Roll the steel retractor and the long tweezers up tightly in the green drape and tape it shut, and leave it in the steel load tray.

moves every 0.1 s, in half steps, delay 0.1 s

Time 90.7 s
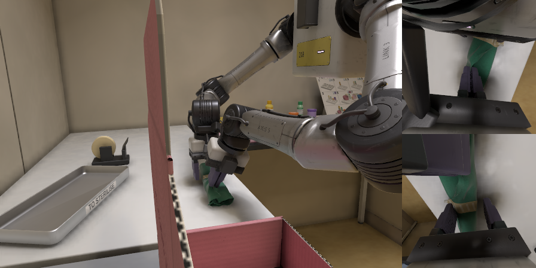C512 R502572445500600500402500481056e510522526 L504568423462588527592534518002e557522337

R504476498
R504484498
hold
hold
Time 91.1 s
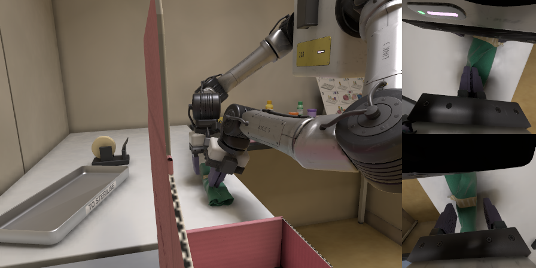C512 R502568444500600500402500481056e509520526 L504568423462588527592534518002e557522337

hold
R488502494
R478504488
R478510488
R486514494
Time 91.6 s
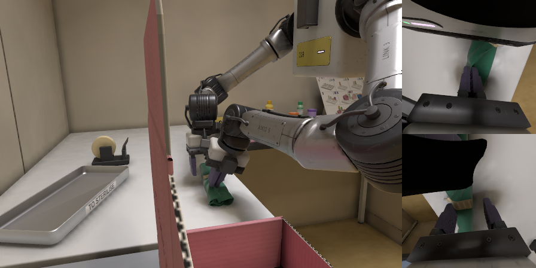C512 R499569443500600500402500481056e509520524 L504568423462588527592534518002e557522337

R486512498
R482506498
R478502496
R480502496
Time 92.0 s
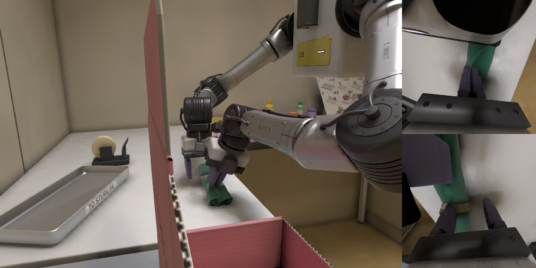C512 R496571442500600500402500481056e509520523 L504568423462588527592534518002e557522337

R486494498
R494484500
R510476502
R528478504
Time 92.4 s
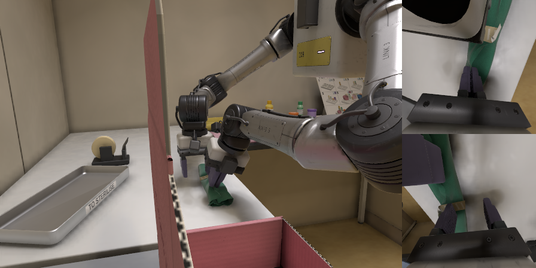C512 R494568441500600500402500481056e508519522 L504569423462588527592534518002e557522337

R538486507
R538494509
R524498506
R510500502
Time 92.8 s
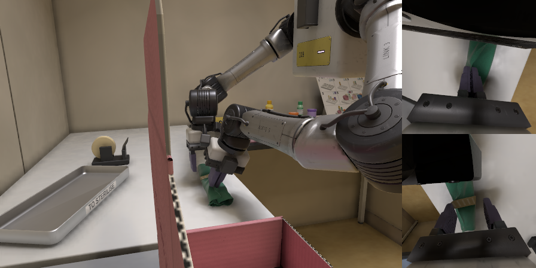C512 R501566443500600500402500481056e508519524 L504569423462588527592534518002e557522337

hold
hold
R504508500
R508518500
